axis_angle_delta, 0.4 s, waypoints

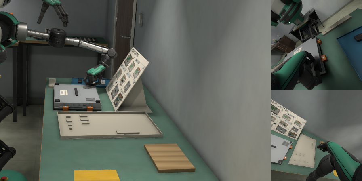R 438 -196 443, 0 0 -100, 100 0 0, 96, tips 15 -12 123, 21 106 124, 4 106 125, -13 107 122, -28 104 102. L 554 278 39, 0 -1 -100, 89 45 0, 10, tips 17 -29 106, 18 -64 108, 7 -45 62, -10 -43 56, -22 -42 51. Base. Camera 895 -1899 658, -4 96 -27, 99 6 8

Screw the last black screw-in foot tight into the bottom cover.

right position: 0.0 0.0 0.0; rotation: 0.86 0.52 -0.01 0.1
left position: 0.0 0.1 -0.1; rotation: 0.01 0.00 1.00 25.9; gripper: 1.6; thumb: 0.0 0.4 0.0; index: 0.0 -0.4 0.0; middle: 0.0 0.0 0.0; ring: 0.0 0.0 0.0; little: 0.1 0.1 0.1
base: 0.0 0.0 0.0
